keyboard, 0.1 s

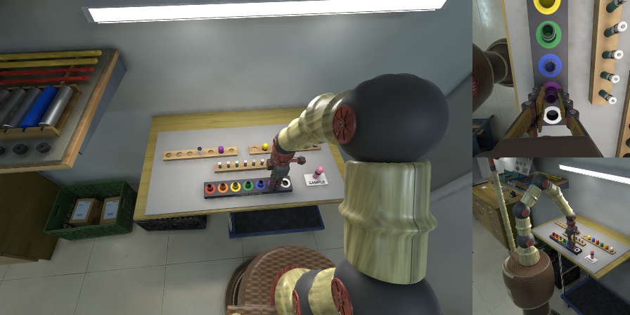R 165 801 404, 0 100 0, -9 0 100, 23. Camera 860, 0 83 55, 100 0 0

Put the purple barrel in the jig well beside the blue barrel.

> z12
